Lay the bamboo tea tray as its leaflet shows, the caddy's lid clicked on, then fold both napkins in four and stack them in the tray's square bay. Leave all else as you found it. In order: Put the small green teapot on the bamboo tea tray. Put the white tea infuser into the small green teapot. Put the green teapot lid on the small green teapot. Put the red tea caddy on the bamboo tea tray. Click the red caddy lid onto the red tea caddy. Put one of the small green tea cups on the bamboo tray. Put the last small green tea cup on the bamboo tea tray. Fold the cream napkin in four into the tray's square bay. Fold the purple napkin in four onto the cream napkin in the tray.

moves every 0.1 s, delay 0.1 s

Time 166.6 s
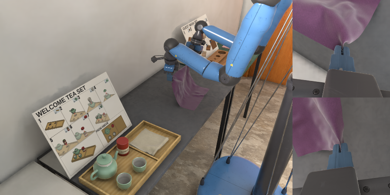C533 R558688630474596488418485556002e643638600 L526688583502596529471528408002e586638515

R468533522504500501500 L468533521500500504500
R469533521504501501500 L468533520500499504500
R470531520503501501500 L469531519499499504500
R471530520503501501500 L471529519499499504500
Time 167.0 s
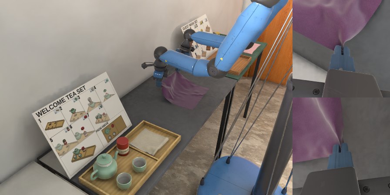C533 R545701638474596492418483555002e629632607 L514701591498596527470526408002e574632525

R475526518503501501500 L474526517
R479521514503500501500 L478522514500500503500
R482518512 L482518511
R486514509502501500500 L487514508500499502500
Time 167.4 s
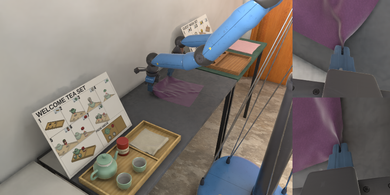C533 R535712645473596495419480555002e613620616 L503712599494596526469523408002e560621537

R492508506 L491508505
L496503502
hold
hold
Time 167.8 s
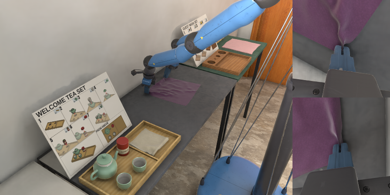C533 R532715648474596497419480555002e605613619 L500715601493596526470523407002e555614542

hold
hold
L500500500499500500500
R499500500500500500533 L500500500499500500533
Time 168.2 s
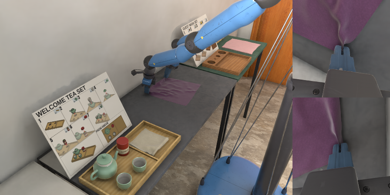C533 R532715648473596497419479555002e606613619 L500715601493596526470523407002e554614542

R500500500
hold
hold
hold
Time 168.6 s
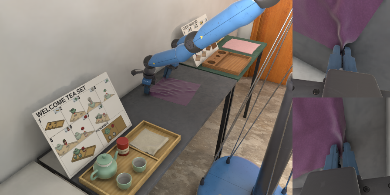C533 R532715648473596497419479555032e605613619 L500715601493596526470522407028e554613542

hold
hold
hold
R501494500 L500494499
R503487500 L501487497
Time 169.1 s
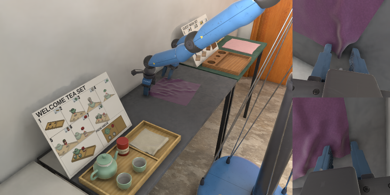C533 R532714648474596497419480555035e607615618 L500714601493596526470522407035e556615541

R507479500 L503480493
R510472501500500499500 L504473491
R519470500501499494500 L508473489497498498500
R529471499502498488505 L512478487494495497500
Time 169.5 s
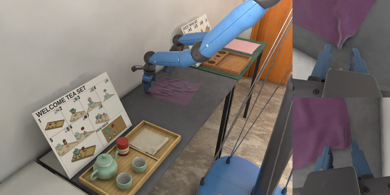C533 R537703648477597497418482554035e618625613 L502704597493597524472521406035e564625533

R536475500502497485500 L511486489494490496500
R538479500502496485500 L509493492496485495500
R534483500502496488500 L508495493497483496500
R528486500501496493500 L508496493498483496500
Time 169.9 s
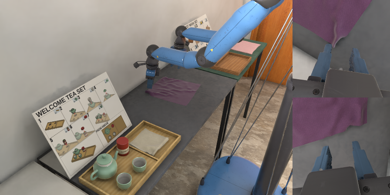C533 R551694647495600500414496550040e625629610 L506700593495598517489516402035e568628531

R521489500500497496500 L508496493498483496500
R515493500 L508495493497482496505
R507496500 L507495493497483497500
R502499500 L507496493497483497500
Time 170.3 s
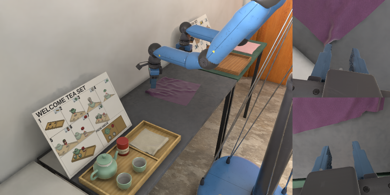C533 R559690647500600500412500547040e629632608 L510697590497599512519512403035e570629530

L508496493497483497500
L508496493497483498500
L508496493497483498500
L508495494497483498500
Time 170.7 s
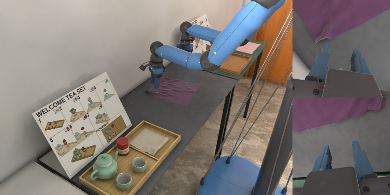C533 R559690647500600500412500547040e629632609 L513696587498600506545507411040e573631528

L508496493497483498500
L508496493497483498500
L508496493497482498500
L507495494498482499500
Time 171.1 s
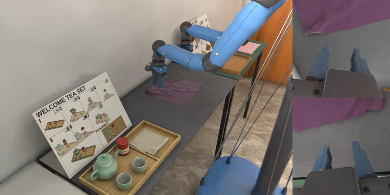C533 R559690647500600500412500547040e629631609 L516694584499600502565502424040e575632527

L507495493498483499500
L508495493499483499500
L508496494500484500500
L507496495500486500500
